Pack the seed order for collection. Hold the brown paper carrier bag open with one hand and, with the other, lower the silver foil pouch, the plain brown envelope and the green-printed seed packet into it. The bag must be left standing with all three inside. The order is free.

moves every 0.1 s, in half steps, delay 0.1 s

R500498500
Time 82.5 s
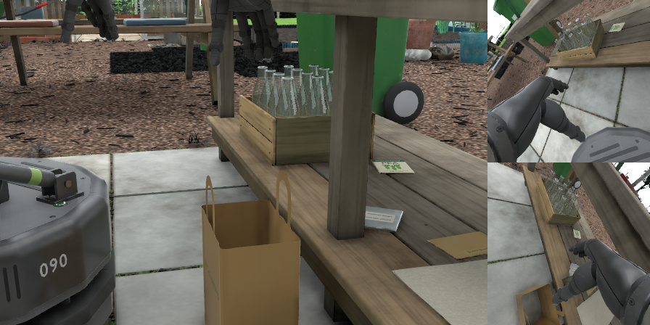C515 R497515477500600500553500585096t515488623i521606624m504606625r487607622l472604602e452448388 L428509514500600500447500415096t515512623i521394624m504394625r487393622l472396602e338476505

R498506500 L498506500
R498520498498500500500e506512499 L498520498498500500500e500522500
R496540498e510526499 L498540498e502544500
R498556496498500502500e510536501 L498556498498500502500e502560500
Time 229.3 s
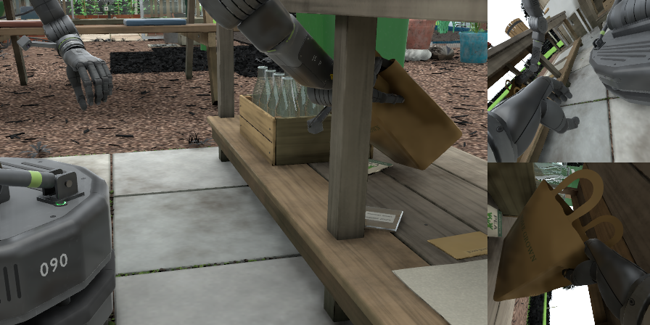C515 R582543535590538523495457590000t516542624i521554625m504553624r488553620l476551606e496488456 L411549564521594473442534574044t515483624i521424625m504424625r488423622l472422609e354444599

hold
hold
hold
hold
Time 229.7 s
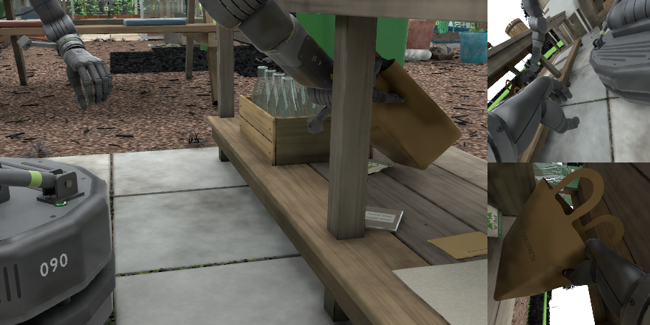C515 R582543535590538523495457590000t516542624i521554625m504553624r488553620l476551606e496488456 L411549564521594473442534574044t515483624i521424625m504424625r488423622l472422609e354444599

hold
hold
hold
hold
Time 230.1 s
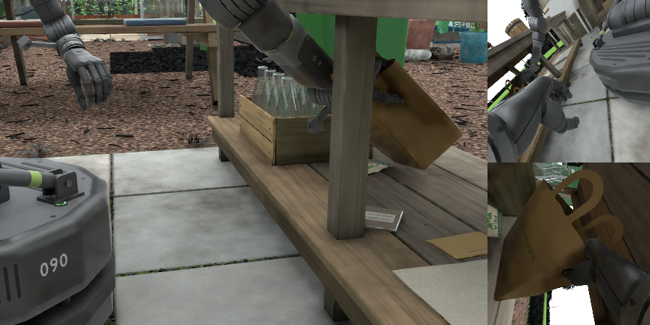C515 R582543535590538523495457590000t516542624i521554625m504553624r488553620l476551606e496488456 L411549564521594473442534574044t515483624i521424625m504424625r488423622l472422609e354444599

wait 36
R506494503
R513494507
R517496510500498500500
R515500510500496500500
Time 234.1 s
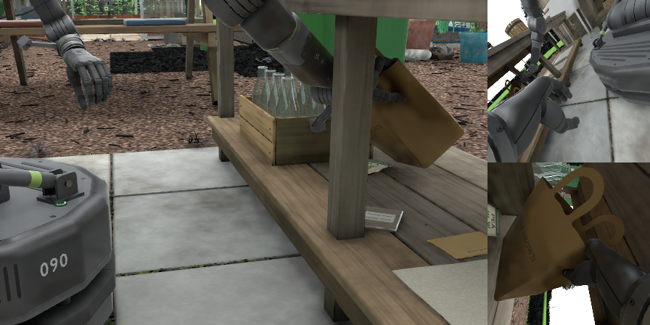C515 R584542536590537523495457590000t516542624i521554625m504553624r488553620l476551606e497488457 L411549564521594473442534574044t515483624i521424625m504424625r488423622l472422609e354444599

R511504509498496500500
R503510510496496500500
R497518508494498503500
R495518509492498503500
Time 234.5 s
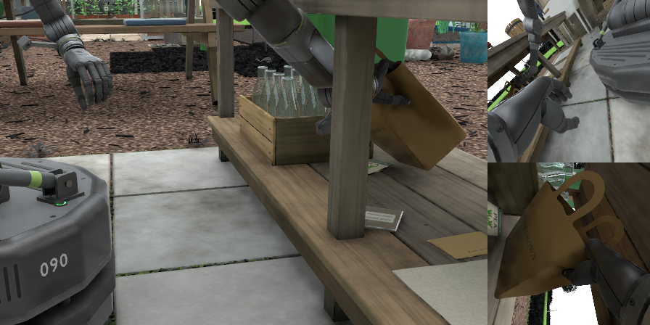C515 R586545538589538525492459591000t516542624i521554625m504553624r488553620l476551606e500486463 L411549564521594473442534574044t515483624i521424625m504424625r488423622l472422609e354444599

R493520507492498505500
R493518507491498505500
R491520509491498505500
R491516509492498505500
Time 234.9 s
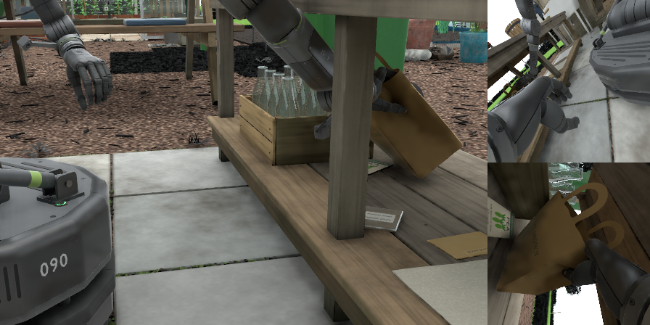C515 R585550540587543524493464593000t516542624i521554625m504553624r488553620l476551606e500485468 L411549564521594473442534574044t515483624i521424625m504424625r488423622l472422609e354444599

R493512507494498503500
R494506503
R494500503
R496498500
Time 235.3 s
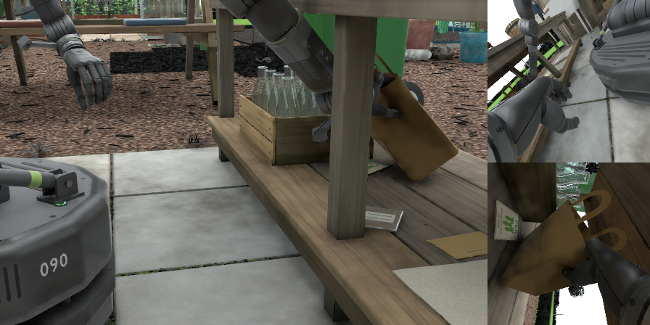C515 R584553541586545523492467594000t516542624i521554625m504553624r488553620l476551606e499485472 L411549564521594473442534574044t515483624i521424625m504424625r488423622l472422609e354444599

hold
hold
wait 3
R498494496
hold
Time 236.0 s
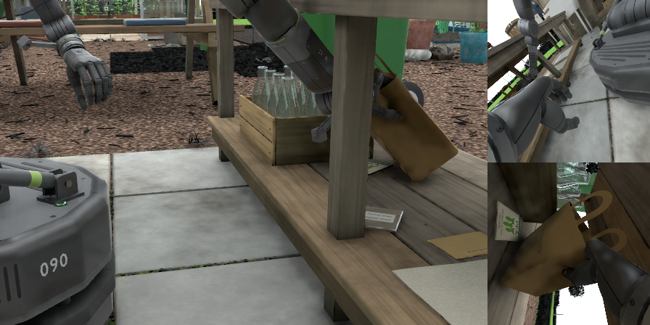C515 R584553541586545523492467594000t516542623i521554625m504553624r488553620l476551606e499485473 L411549564521594473442534574044t515483624i521424625m504424625r488423622l472422609e354444599

hold
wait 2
R496494500
hold
R498494498
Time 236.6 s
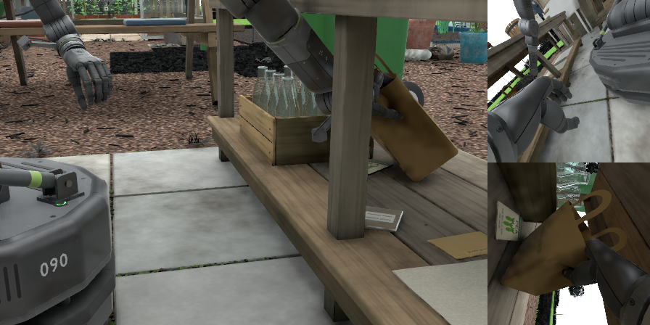C515 R584553541586545523492467594000t516542623i521554625m504553624r488553620l476551606e499485472 L411549564521594473442534574044t515483624i521424625m504424625r488423622l472422609e354444599

hold
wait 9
R492496497498500500500
R485496492498498500500
R478496486496498500500
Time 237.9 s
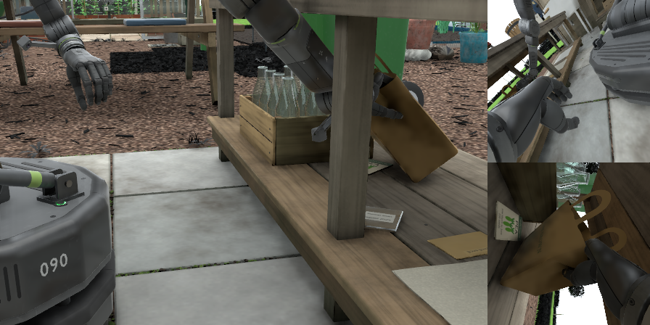C515 R584553541586545523492467594000t516542623i521554625m504553624r488553620l476551606e499485471 L411549564521594473442534574044t515483624i521424625m504424625r488423622l472422609e354444599

R476494485496496500500
R472494485496496500500
R470496483496494500500
R466496482494494501500
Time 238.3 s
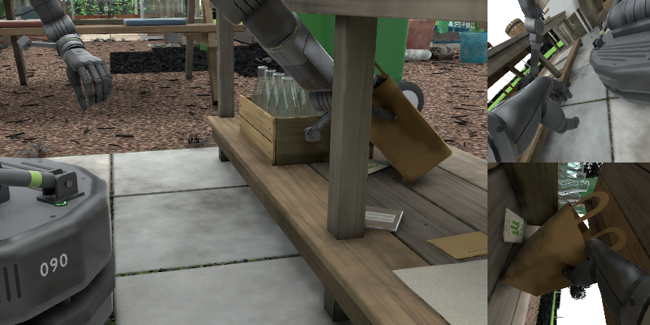C515 R579553538586546523490470595000t516542623i521554625m504553624r488553620l476551606e498487461 L411549564521594473442534574044t515483624i521424625m504424625r488423622l472422609e354444599

R464496480494494499500
R464494480494494499500
R462496480494494501500
R462496480496494500500e491500459
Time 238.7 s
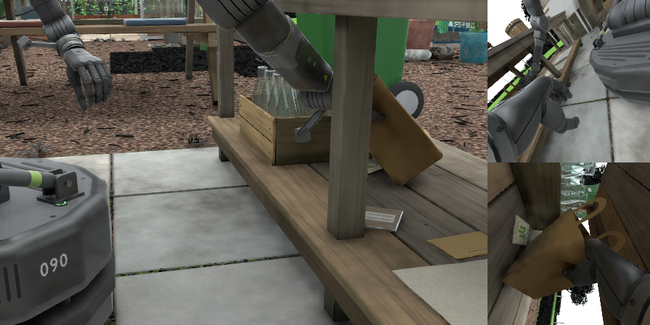C515 R572553535585547525486474596000t516542623i521554625m504553624r488553620l476551606e495489451 L411549564521594473442534574044t515483624i521424625m504424625r488423622l472422609e354444599

R461498478498494500500
R466498480
R468496481
R470496485500500502500
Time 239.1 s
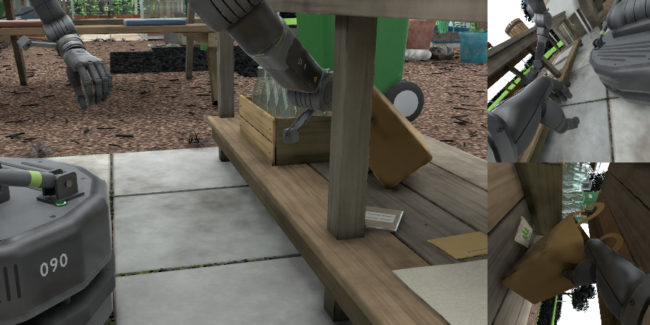C515 R565553531583548527483476596000t516542623i521554625m504553624r488553620l476551606e493489442 L411549564521594473442534574044t515483624i521424625m504424625r488423622l472422609e354444599

R477496489
R487498493
hold
hold
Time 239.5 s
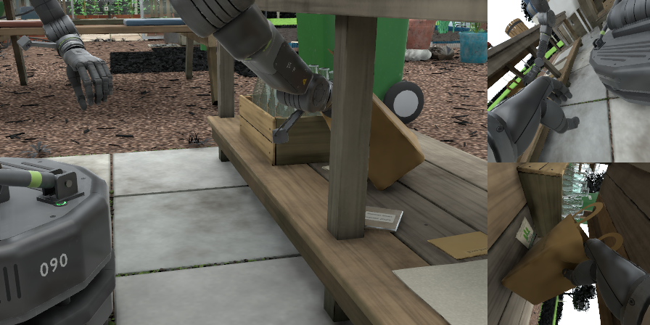C515 R560553529583549527483475595000t516542623i521554625m504553624r488553620l476551606e489490438 L411549564521594473442534574044t515483624i521424625m504424625r488423622l472422609e354444599

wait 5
R500498500
hold
hold
hold
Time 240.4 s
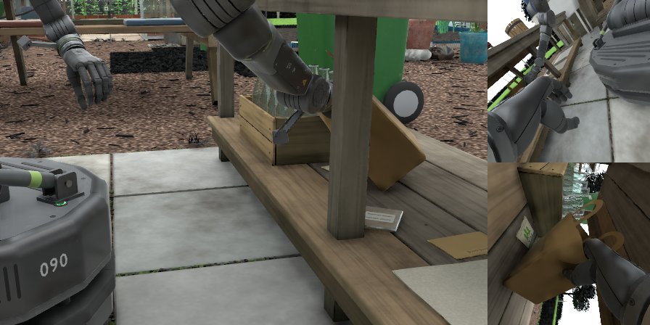C515 R561553529583549527483475595000t516542623i521554625m504553624r488553620l476551606e489490438 L411549564521594473442534574044t515483624i521424625m504424625r488423622l472422609e354444599

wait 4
R492496497
R483496496
R473496495
R467496494
R461498492
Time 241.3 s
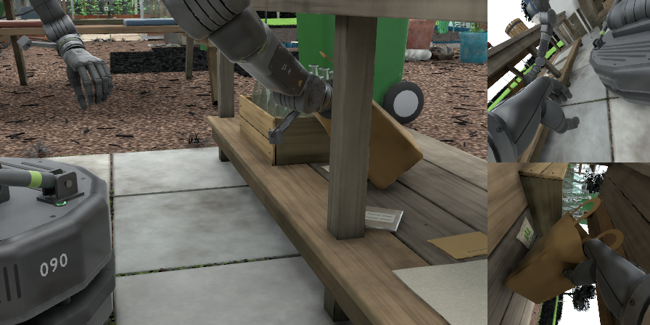C515 R558553528583549527483476596000t516542623i521554625m504553624r488553620l476551606e487491437 L411549564521594473442534574044t515483624i521424625m504424625r488423622l472422609e354444599

R459498491
R457496491
R457496491
R457498493
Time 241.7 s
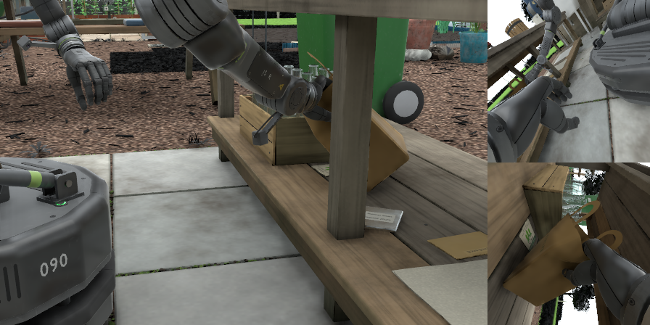C515 R550553526583549527483476596000t516542623i521554625m504553624r488553620l476551606e479494433 L411549564521594473442534574044t515483624i521424625m504424625r488423622l472422609e354444599

R459494493
R469476491
R477456491502500498500
R474438487508504497500
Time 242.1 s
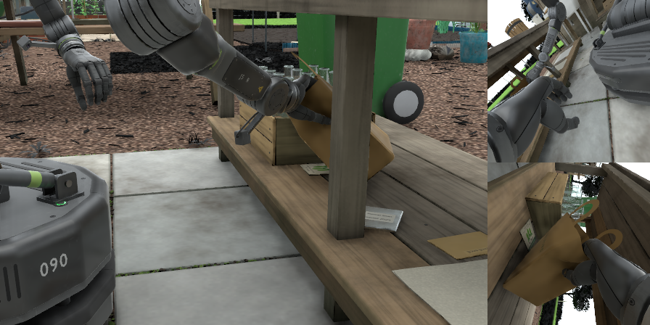C515 R542551525583549527483476596000t516542623i521554625m504553624r488553620l476551606e471496430 L411549564521594473442534574044t515483624i521424625m504424625r488423622l472422609e354444599

R461436478515508494500
R444446470521512492500
R434460465525514491500e432494465
R420478465519510492500e434488463
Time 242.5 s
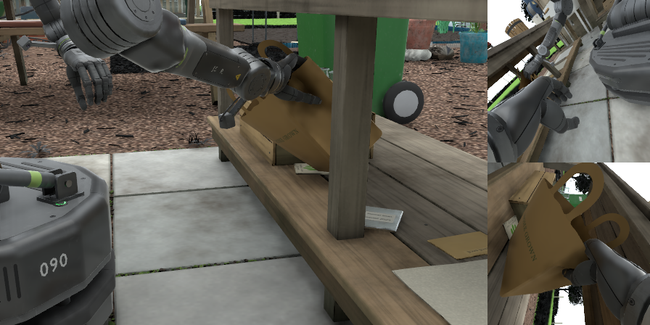C515 R535540521586544527487468594000t516542623i521554625m504553624r488553620l476551606e458497424 L411549564521594473442534574044t515483624i521424625m504424625r488423622l472422609e354444599

R411488464509506495500e437482463
R407494464e437480463
R410496466e442476464
R418498469e448476470
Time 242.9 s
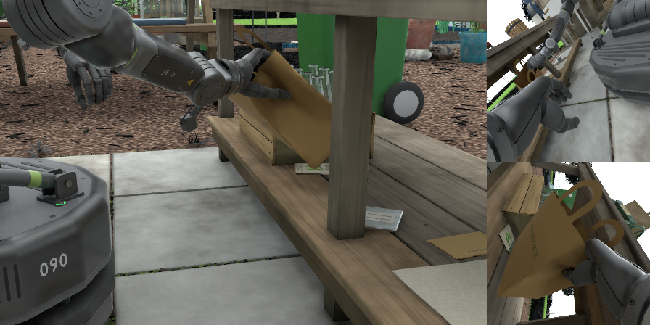C515 R518536514589538526490460591000t516542623i521554625m504553624r488553620l476551606e444493416 L411549564521594473442534574044t515483624i521424625m504424625r488423622l472422609e354444598

R431496474
R443498476
R454500483
R473498489
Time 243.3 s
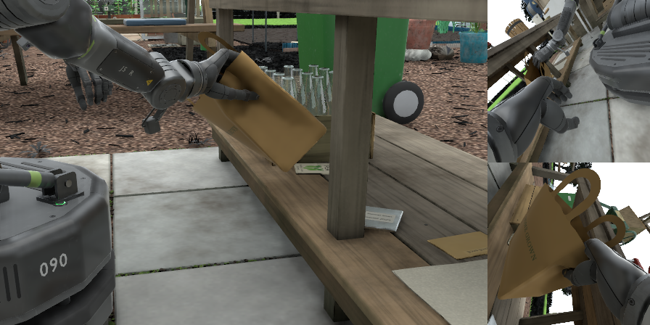C515 R503536508589538526490461591000t516542623i521554625m504553624r488553620l476551606e435489411 L411549564521594473442534574044t515483624i521424625m504424625r488423622l472422609e354444598

R489498495
hold
hold
hold
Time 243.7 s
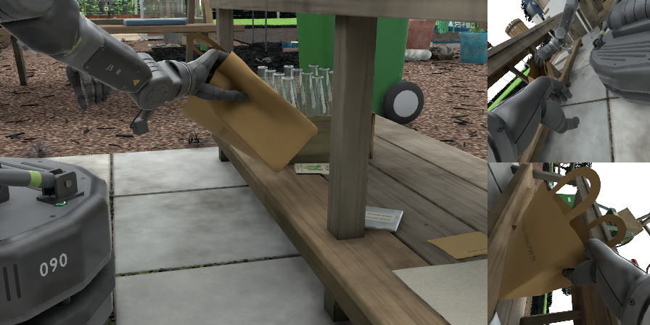C515 R500536507589538526490461591000t516542623i521554625m504553624r488553620l476551606e433487410 L411549564521594473442534574044t515483624i521424625m504424625r488423622l472422609e354444598

hold
R500500500
hold
hold
